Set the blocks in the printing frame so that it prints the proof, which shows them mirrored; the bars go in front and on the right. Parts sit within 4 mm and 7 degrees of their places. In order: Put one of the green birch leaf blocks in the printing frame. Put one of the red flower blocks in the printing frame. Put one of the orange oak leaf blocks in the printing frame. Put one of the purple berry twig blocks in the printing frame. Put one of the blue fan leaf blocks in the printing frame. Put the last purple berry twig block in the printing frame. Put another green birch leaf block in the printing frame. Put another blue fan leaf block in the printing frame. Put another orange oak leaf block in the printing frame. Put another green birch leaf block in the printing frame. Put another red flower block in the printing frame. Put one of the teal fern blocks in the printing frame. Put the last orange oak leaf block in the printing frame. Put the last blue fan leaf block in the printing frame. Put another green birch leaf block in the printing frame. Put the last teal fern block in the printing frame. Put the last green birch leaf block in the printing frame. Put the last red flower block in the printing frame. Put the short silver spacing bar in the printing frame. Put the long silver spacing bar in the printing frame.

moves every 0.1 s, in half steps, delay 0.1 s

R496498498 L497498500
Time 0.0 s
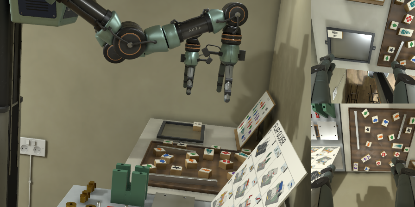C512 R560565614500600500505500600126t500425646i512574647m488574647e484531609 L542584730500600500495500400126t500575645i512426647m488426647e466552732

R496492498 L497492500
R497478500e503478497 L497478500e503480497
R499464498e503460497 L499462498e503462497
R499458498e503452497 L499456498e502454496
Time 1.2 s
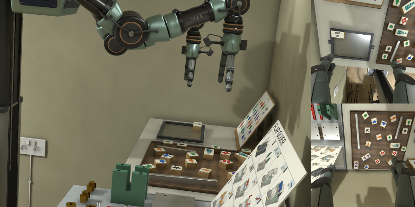C512 R560557614500600500505500600126t500425646i512574647m488574647e484523609 L541577732500600500494500400126t500574646i512427647m488427647e465544733

L423518567500518500500t500488500i500512500m500512500
L409524578500522500500t500490500i500511500m500511500
L401528578500524500500t500493500i500511500m500511500
L402526566500526500500t500495500i500511500m500511500
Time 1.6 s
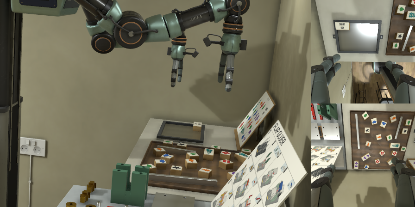C512 R560557615500600500505500600126t500425646i512574647m488574647e484523608 L524582746500600500480500402101t500560646i512442647m488442647e446543754

L405526551500526500500t500495500i500511500m500511500
L411526539500524500500t500494500i500511500m500511500
L415526525500524500500t500492500i500511500m500511500
L417526515500526500500t500491500i500511500m500511500
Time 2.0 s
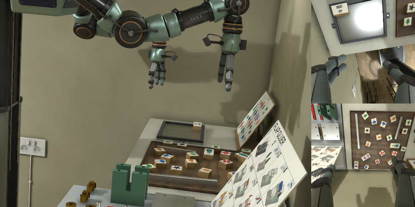C512 R560557614500600500505500600126t500425646i512574647m488574647e484523608 L505588756500600501463501407080t500553646i512456647m488456647e427529774

L420526503498526501500t500491500i500512500m500512500
L424526492498524501500t500491500i500512500m500512500
L426526478500524500500t500491500i500512500m500512500
L431526466500524500500t500491500i500513500m500513500
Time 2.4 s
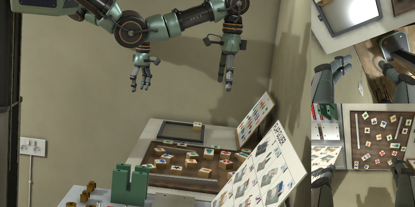C512 R560557615500600500505500600126t500425646i512574647m488574647e484523608 L489594754500600500447500416055t500542646i512470647m488470647e418514783

L434524453500524500500t500489500i500506500m500506500
L435526442498526501500t500488500i500505500m500505500
L439526431500526500500t500487500
L444526422500524500500t500497499i500505499m500505499
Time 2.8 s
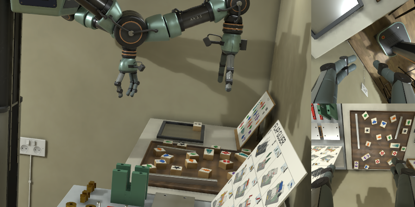C512 R560557614500600500505500600126t500425646i512574647m488574647e484523608 L477600743500600500432500427033t500528646i512478647m488478647e408521777

L451524414500522500500t500490496i500509497m500509497
L457522409500520500500t500496499i500502499m500502499
L464520411500520500500t500490498i500504499m500504499
L468520410500518500500t500501501i500496501m500496501
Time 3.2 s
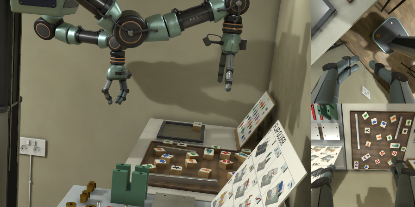C512 R560557614500600500505500600126t500425646i512574647m488574647e484523608 L468605726500600500422500438020t500520644i512483645m488483645e391541748

L471518413501516502500t500502501
L477514424501514502500i500496501m500496501
L482510440500510500500t500501501
L488506463500506500500
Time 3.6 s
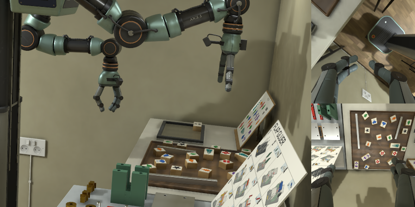C512 R560557614500600500505500600126t500425646i512574647m488574647e484523608 L464608712500600500416500445025t500522645i512480646m488480646e385546720

L493502485
hold
hold
hold
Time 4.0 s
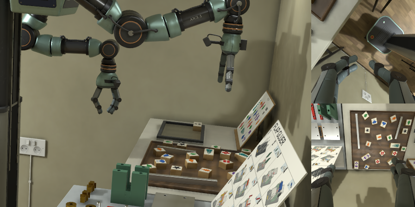C512 R560557614500600500505500600126t500425646i512574647m488574647e484523608 L463609708500600500415500447025t500522645i512479646m488479646e383546709

hold
hold
hold
hold
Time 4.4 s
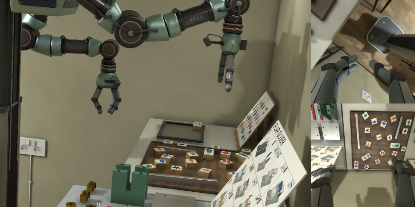C512 R560557614500600500505500600126t500425646i512574647m488574647e484523608 L463608708500600500416500446025t500522645i512479646m488479646e383546709

L497498500
B500500503
B500501512
B501503524
B502504537
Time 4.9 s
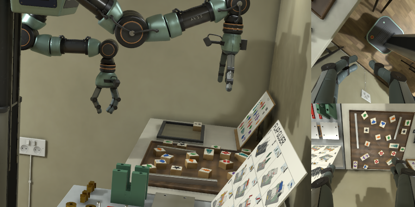C512 R561557619500600500502500600126t500425646i512574647m488574647e486523611 L461608710500600500417500444025t500522645i512479646m488479646e382546709

B502505548
B502506558
B502507567
B502508572
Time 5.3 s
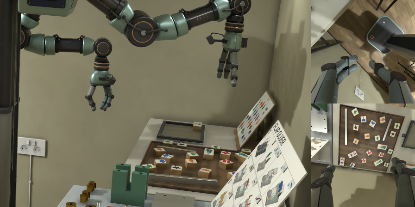C512 R566557647500600500486500599126t500425646i512574647m488574647e492523627 L452608721500600500427500431025t500522645i512479646m488479646e374546707

B502508577
B502509581
B502509583
B503509582
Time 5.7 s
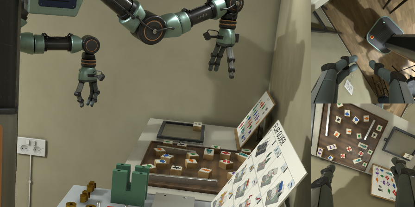C512 R564557687500600500464500593126t500425646i512574647m488574647e497523651 L437608734500600500445500417025t500522645i512479646m488479646e364546702

B503508577
B502508575
B502507565
B502506558
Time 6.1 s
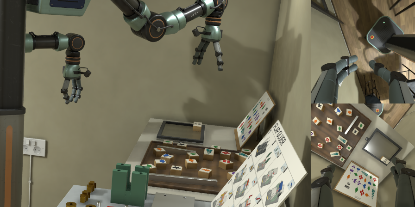C512 R554557723500600500445500584126t500425646i512574647m488574647e496523674 L420608742500600500463500407025t500522645i512479646m488479646e355546696

B502505547
B501504536
B500502524
B500501512
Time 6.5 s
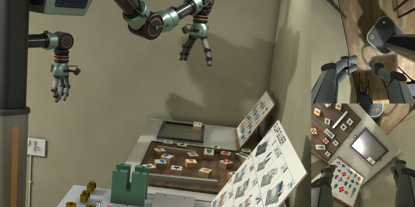C512 R546557741500600500436500577126t500425646i512574647m488574647e494523685 L411608745500600500474500403025t500522645i512479646m488479646e352546692

hold
hold
hold
hold
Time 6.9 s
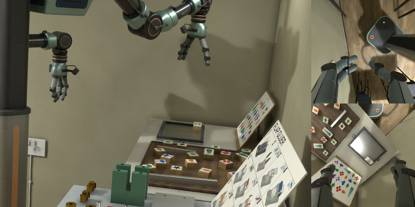C512 R545557741500600500436500577126t500425646i512574647m488574647e494523686 L410608745500600500474500403025t500522645i512479646m488479646e351546691

hold
hold
hold
R513504474t500507500i500494500m500494500
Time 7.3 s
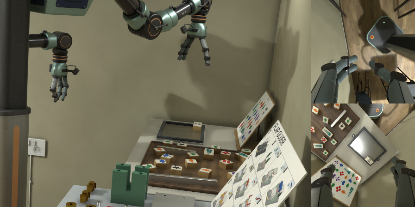C512 R545557742500600500436500577126t500425646i512574647m488574647e494523686 L410608745500600500474500403025t500522645i512479646m488479646e351546691

R528512449500502500500t500512500i500488500m500488500
R546520417t500511500i500489500m500489500
R556526398500504500500t500509499i500490499m500490499
R556532391t500507500i500489500m500489500
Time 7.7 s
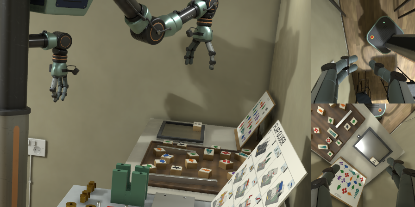C512 R554561727500600500437500577105t500438646i512560647m488560647e499529676 L410608745500600500474500403025t500522645i512479646m488479646e351546691

R549534391500504500500t500506500i500489500m500489500
R538532395t500506500i500488500m500488500
R530530396500504500500t500506500i500489500m500489500
R521530398500504500500t500507500i500489500m500489500
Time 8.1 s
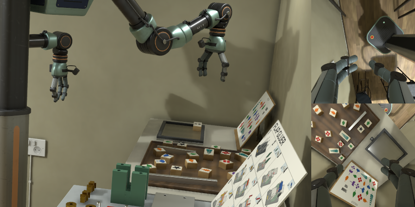C512 R563568705500600500439500579083t500446646i512546647m488546647e504536659 L410608745500600500474500403025t500522645i512479646m488479646e351546691

R515534401500504500500t500508500i500488500m500488500
R509536403500504500500t500509500i500488500m500488500
R501538406t500509500i500495500m500495500
R493538408499504498500t500509500i500495500m500495500
